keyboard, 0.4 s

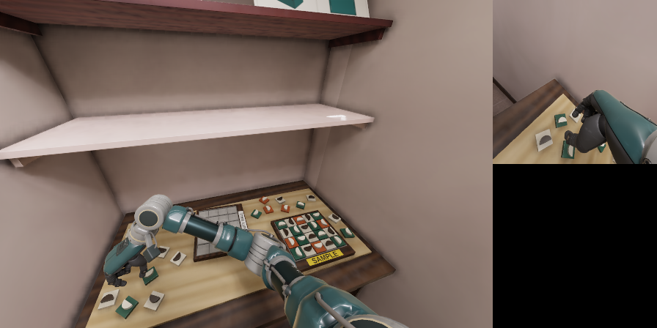R -323 511 245, -1 100 0, -87 -1 -49, 17, tips 15 24 124, 15 70 126, 6 44 75, -10 40 66, -21 39 59. Base. Camera 692, 0 49 87, 100 0 0

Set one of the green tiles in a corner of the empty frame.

> a40 f33 s12 q16 x1
